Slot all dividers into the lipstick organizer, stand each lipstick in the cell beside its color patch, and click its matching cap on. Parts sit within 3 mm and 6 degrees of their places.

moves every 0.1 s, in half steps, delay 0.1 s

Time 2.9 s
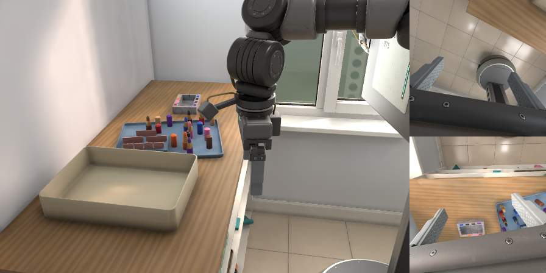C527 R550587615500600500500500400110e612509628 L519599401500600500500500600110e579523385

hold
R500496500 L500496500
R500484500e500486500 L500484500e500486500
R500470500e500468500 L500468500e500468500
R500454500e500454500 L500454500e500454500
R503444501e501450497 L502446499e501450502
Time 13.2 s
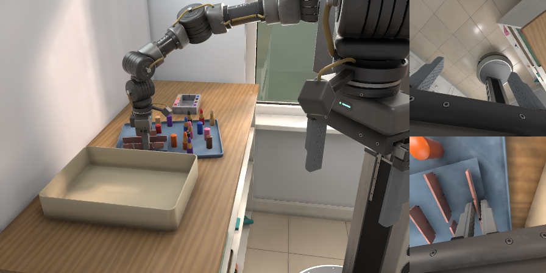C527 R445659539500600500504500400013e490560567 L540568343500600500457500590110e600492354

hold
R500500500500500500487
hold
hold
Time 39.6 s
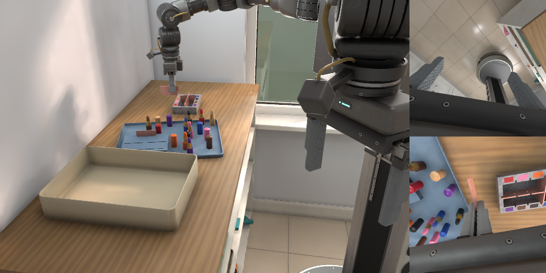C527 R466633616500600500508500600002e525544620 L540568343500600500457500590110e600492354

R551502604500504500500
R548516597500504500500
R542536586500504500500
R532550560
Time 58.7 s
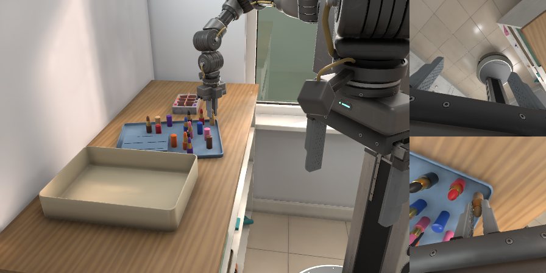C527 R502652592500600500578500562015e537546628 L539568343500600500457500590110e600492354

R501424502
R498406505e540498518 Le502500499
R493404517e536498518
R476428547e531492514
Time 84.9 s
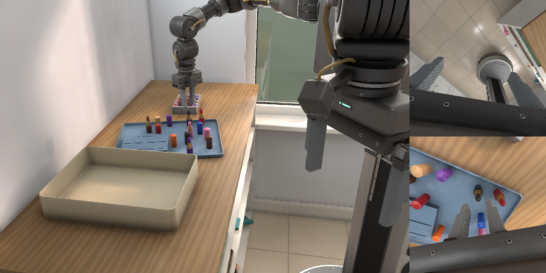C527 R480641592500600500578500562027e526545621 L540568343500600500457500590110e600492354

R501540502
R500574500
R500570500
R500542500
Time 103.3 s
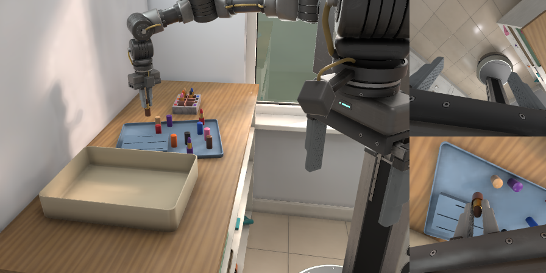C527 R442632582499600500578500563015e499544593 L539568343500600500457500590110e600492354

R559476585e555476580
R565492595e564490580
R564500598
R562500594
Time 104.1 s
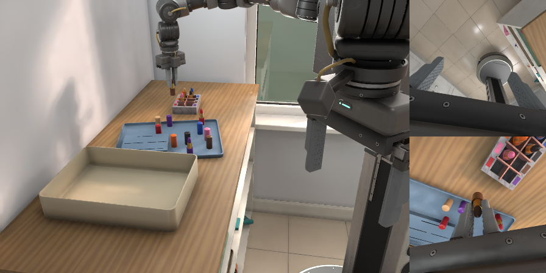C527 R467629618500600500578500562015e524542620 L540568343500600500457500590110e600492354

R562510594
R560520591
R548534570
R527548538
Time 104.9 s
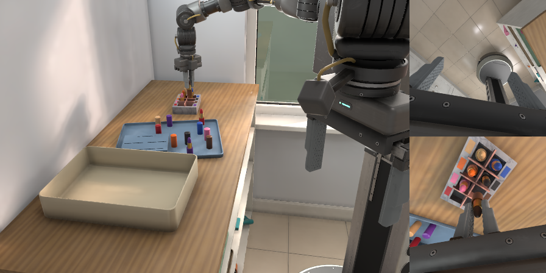C527 R479640637500600500578500562015e533545626 L539568343500600500457500590110e600492354

hold
hold
hold
R502516499
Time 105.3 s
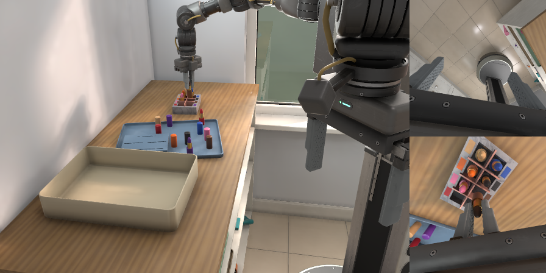C527 R479640637500600500578500562015e533545626 L540568343500600500457500590110e600492354

R504532498
R504550498
R502558499
R500548500
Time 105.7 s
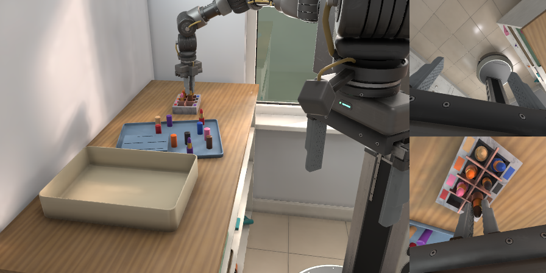C527 R480649637500600500578500562015e530547624 L540568343500600500457500590110e600492354

R500532500
R500516500
R500508500
R500502500
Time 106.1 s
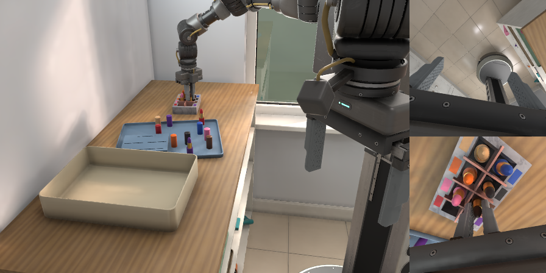C527 R479654637500600500578500562015e529548623 L540568343500600500457500590110e600492354

hold
hold
R500500500500500500512
hold
hold
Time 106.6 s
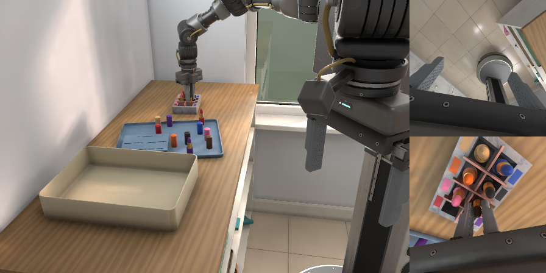C527 R479654637500600500578500562027e529548623 L540568343500600500457500590110e600492354

hold
R500498500
R500486500
R500470500
R500444500
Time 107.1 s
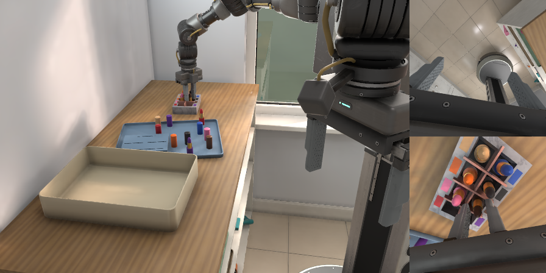C527 R479652637500600500578500562027e530547624 L539568343500600500457500590110e600492354

R504428494
R511426472
R517436445
R525458419
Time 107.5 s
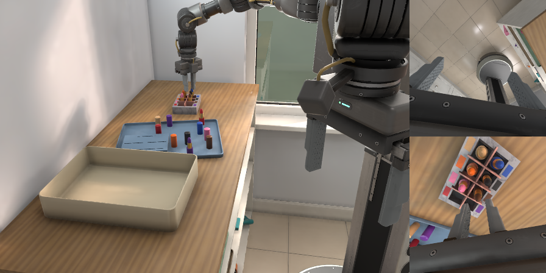C527 R480639634499600500578500562027e537545628 L540568343500600500457500590110e600492354

R528480404
R531496396
R529500396
R531506396
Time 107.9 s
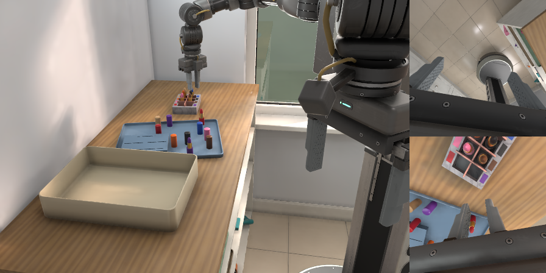C527 R486635615499600501578500562027e540545630 L540568343500600500457500590110e600492354

R531510400
R527520413
R518528438
R510530466
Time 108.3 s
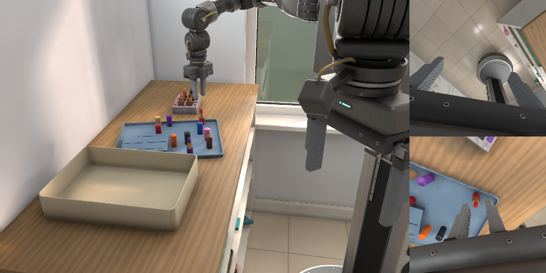C527 R491637597500600501578500562027e537545628 L540568343500600500457500590110e600492354

R505524487
hold
hold
hold
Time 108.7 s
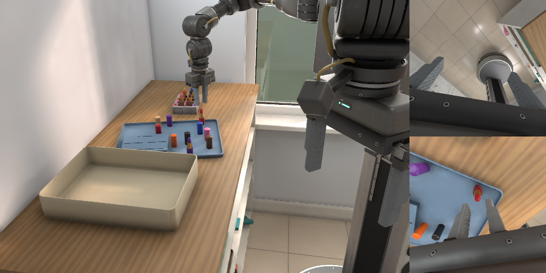C527 R492642595500600500578500562027e535545627 L539568343500600500457500590110e600492354

hold
R500500500
R500522500
R498560501
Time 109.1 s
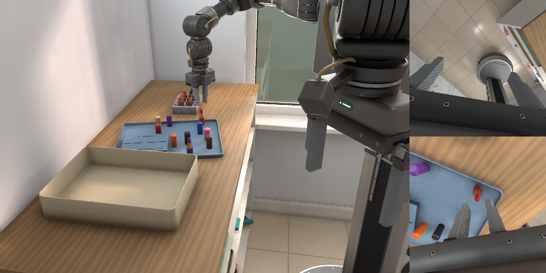C527 R492642594500600500578500562027e535545627 L540568343500600500457500590110e600492354

R500576500
R500556500
R500528500
hold
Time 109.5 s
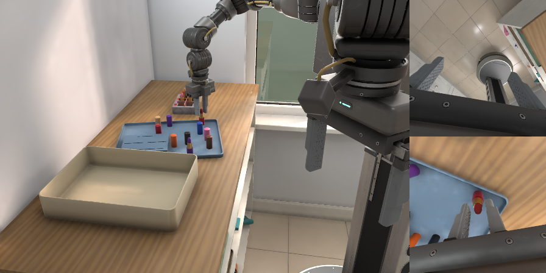C527 R492654595500600500578500562027e530547624 L539568343500600500457500590110e600492354

hold
hold
hold
R500500500500500500483
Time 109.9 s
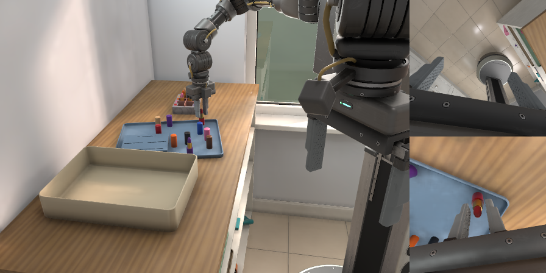C527 R492654595500600500578500562027e530547624 L540568343500600500457500590110e600492354

hold
hold
hold
hold
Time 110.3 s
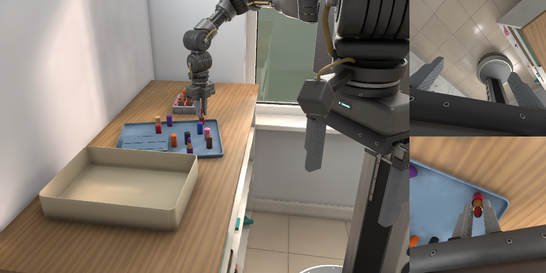C527 R492654595500600500578500562015e530547624 L540568343500600500457500590110e600492354

hold
R500498500500500500494
R500486500
R500470500
R500444500
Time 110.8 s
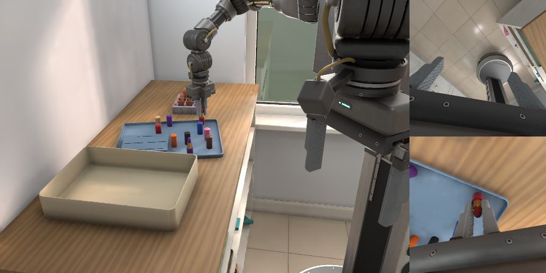C527 R492652595500600500578500562015e532547625 L539568343500600500457500590110e600492354

R500424500
R498408501
R494406510
R476428538
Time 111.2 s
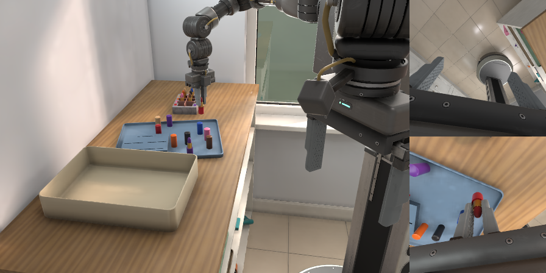C527 R492637595499600500578501562015e537544628 L540568343500600500457500590110e600492354

R459458567
R447482586
R442494591
R444500590
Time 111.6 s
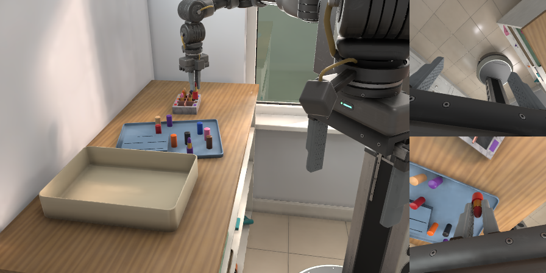C527 R484629608500600499578500562015e537543628 L540568343500600500457500590110e600492354

R444504590
R445514587
R449526578
R466542553e459506476
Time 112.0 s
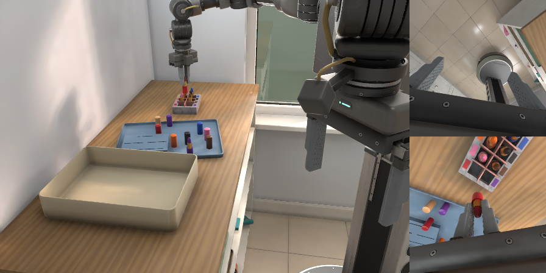C527 R473631625500600499578500562015e529545623 L540568343500600500457500590110e600492354

R485552523e474504484
R496544506
R501526502
R502510499
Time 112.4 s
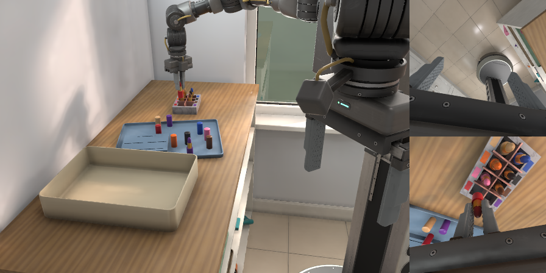C527 R470640630500600500578500562015e525546620 L539568343500600500457500590110e600492354

hold
hold
hold
R501514502
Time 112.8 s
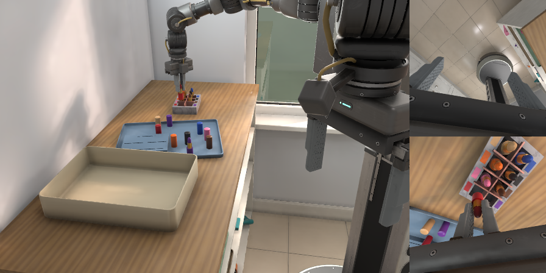C527 R470640630500600500578500562015e525546620 L540568343500600500457500590110e600492354

R501532502
R501550502
R500556500
R500546500
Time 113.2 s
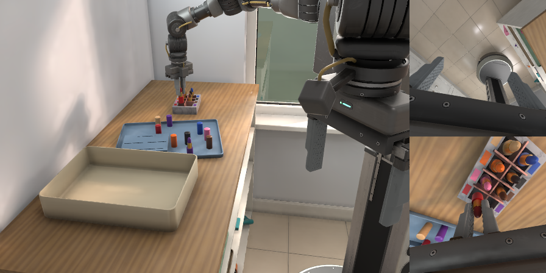C527 R470647630500600500578500562015e522549618 L540568343500600500457500590110e600492354

R500530500
R500516500
R502508499
hold
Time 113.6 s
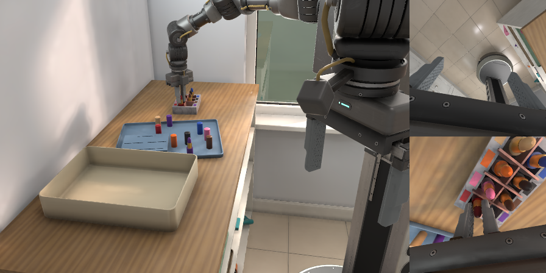C527 R470653630500600500578500562015e521550617 L539568343500600500457500590110e600492354

hold
hold
R500500500500500500512
hold
hold
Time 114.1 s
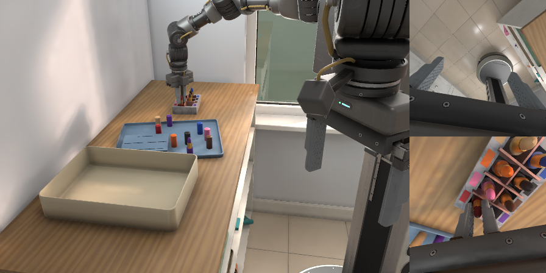C527 R470654630500600500578500562027e521550617 L540568343500600500457500590110e600492354

hold
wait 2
R500492500
R500480500
R500458500
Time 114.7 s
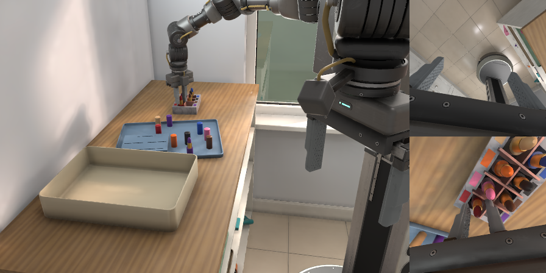C527 R470653630500600500578500562027e521550617 L539568343500600500457500590110e600492354

R502432499
R504422480
R508428449
R510450417
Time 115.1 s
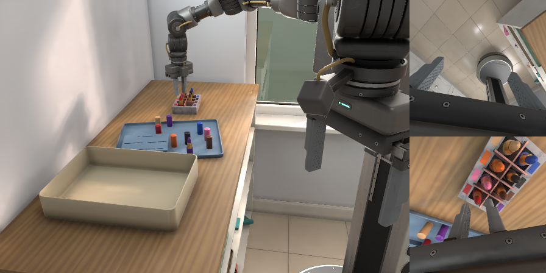C527 R470640628500600500578500562027e527545622 L540568343500600500457500590110e600492354

R512472394
R514490384
R514498379
R514502379
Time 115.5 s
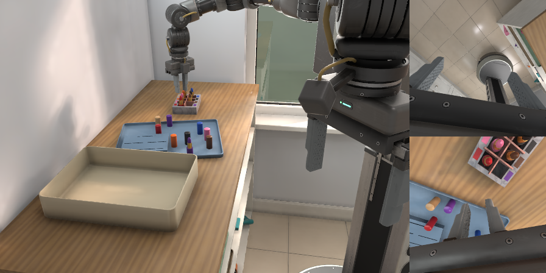C527 R473635607500600501578500562027e527544622 L540568343500600500457500590110e600492354

R514500379
R516500378e458494469 Le498500501
R514500379
R514500379
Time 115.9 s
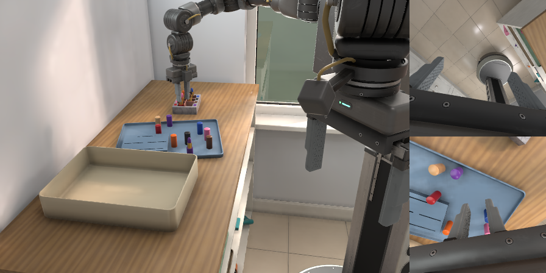C527 R476635583500600501578500562027e519544616 L540568343500600500457500590110e600492354

R515500381
R515500381
R514500384
R515502381e436498424
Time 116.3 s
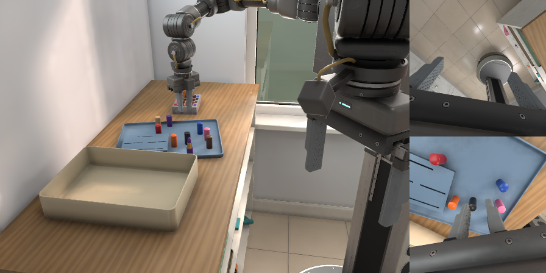C527 R479635560500600500578500562027e508544605 L540568343500600500457500590110e600492354

R517506380
R513514395
R511524419
R506530453
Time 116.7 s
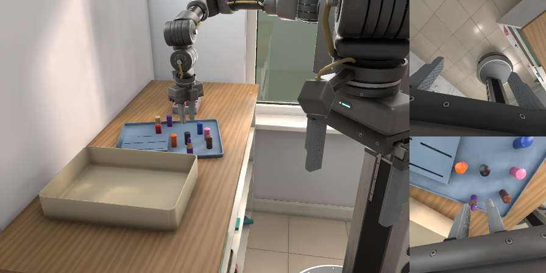C527 R481637538500600501578500562027e498546589 L540568343500600500457500590110e600492354

R503526479
R500518496
hold
hold
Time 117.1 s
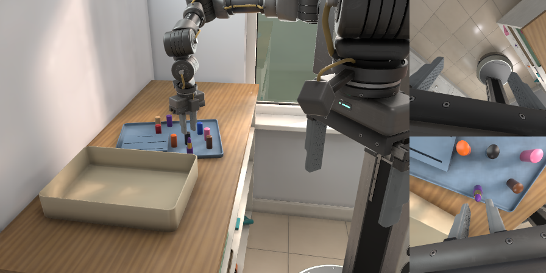C527 R482642534500600500578500562027e496548586 L539568343500600500457500590110e600492354

hold
R502538499
R503574501
R504574503
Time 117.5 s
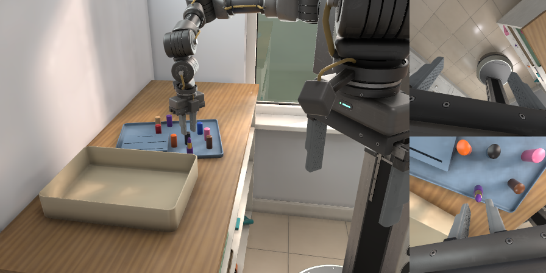C527 R482646533500600500578500562027e496552585 L540568343500600500457500590110e600492354

R498544501
R500516500
hold
hold
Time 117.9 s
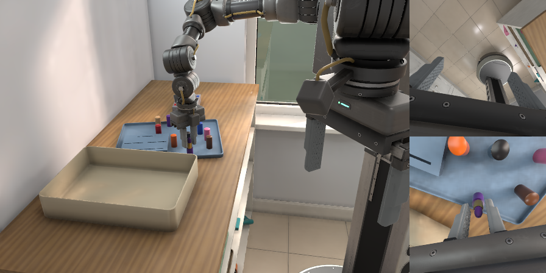C527 R482654533500600500578500562027e496555584 L539568343500600500457500590110e600492354

hold
R498500501
R498500501500500500483
hold
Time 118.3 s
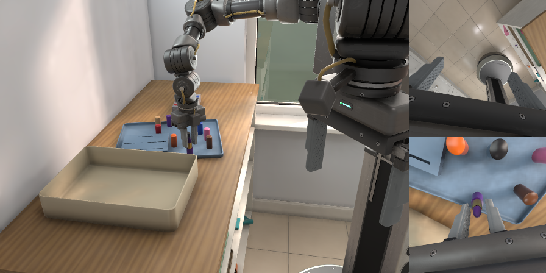C527 R482654534500600500578500562027e496555585 L540568343500600500457500590110e600492354

hold
hold
R500492500
R500480500500500500494
